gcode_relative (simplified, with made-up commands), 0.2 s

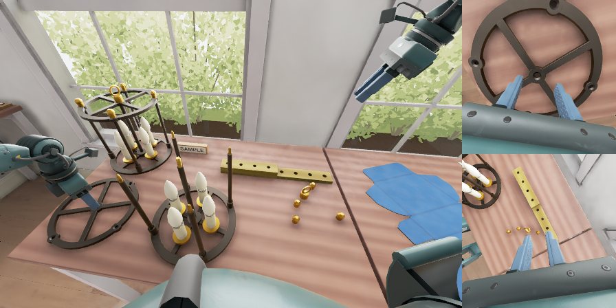R 459 -430 348, 24 34 -91, 82 -58 0, 24. L 508 356 54, 0 0 -100, -73 -69 0, 55. Base. Camera 112 -17 517, 74 -16 -66, -21 -98 0

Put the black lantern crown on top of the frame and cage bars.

T2 G91 G1 X0.6 Y0.5 Z-5.5 A-0.1 B0.0 C0.4 S55.1
